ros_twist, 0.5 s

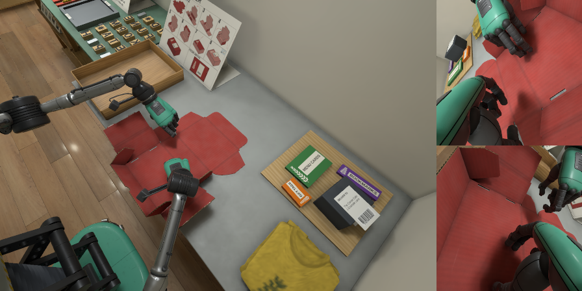R 527 -53 17, 0 1 -100, 32 95 1, 60, tips 15 8 124, 24 84 125, 6 84 125, -10 41 65, -21 39 59. L 615 117 45, 17 1 -99, -6 100 0, 21, tips 17 -22 106, 17 -73 108, 6 -43 74, -10 -40 66, -22 -39 60. Base. Camera 422 -355 734, 37 37 -85, 76 -65 4

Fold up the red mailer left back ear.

right_twist: {linear: {x: 0.000, y: 0.000, z: 0.000}, angular: {x: 0.00, y: 0.00, z: 0.00}}
right_gripper: {position: 0.058}
right_thumb: {thumb_x: 0.000, thumb_y: 0.000, thumb_z: 0.000}
right_index: {index_x: 0.000, index_y: 0.000, index_z: 0.000}
right_middle: {middle_x: 0.000, middle_y: 0.000, middle_z: 0.000}
right_ring: {ring_x: 0.000, ring_y: 0.000, ring_z: 0.000}
right_little: {little_x: 0.000, little_y: 0.000, little_z: 0.000}
left_twist: {linear: {x: -0.010, y: 0.100, z: -0.038}, angular: {x: -0.25, y: 0.32, z: 0.06}}
left_gripper: {position: 0.022}
left_thumb: {thumb_x: 0.000, thumb_y: 0.000, thumb_z: 0.000}
left_index: {index_x: 0.000, index_y: 0.000, index_z: 0.000}
left_middle: {middle_x: 0.000, middle_y: 0.000, middle_z: 0.000}
left_ring: {ring_x: 0.000, ring_y: 0.000, ring_z: 0.000}
left_little: {little_x: 0.000, little_y: 0.000, little_z: 0.000}
cmd_vel: {linear: {x: 0.000, y: 0.000}, angular: {z: 0.000}}
